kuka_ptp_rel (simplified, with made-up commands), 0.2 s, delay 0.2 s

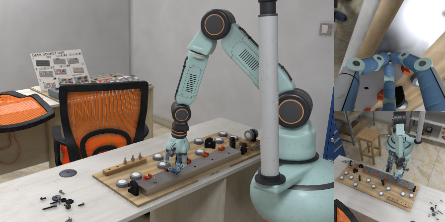R joints -24 34 125 -28 11 51, 359 163 62, 8 -1 -100, 100 0 8, 3, tips 0 -8 146, 8 5 146, -9 5 146. Torso joints 284. Base. Camera -651 1129 748, 71 -64 -30, -67 -75 2

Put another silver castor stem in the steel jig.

PTP_REL {A1 0.01, A2 0.19, A3 -0.07, A4 -0.31, A5 -0.11, A6 0.31}
GRIP(0.0)
SET_thumb({thumb_x 0.0, thumb_y -2.8, thumb_z 2.0})
SET_index({index_x 3.9, index_y 1.3, index_z 2.5})
SET_middle({middle_x -4.3, middle_y 1.4, middle_z 1.7})
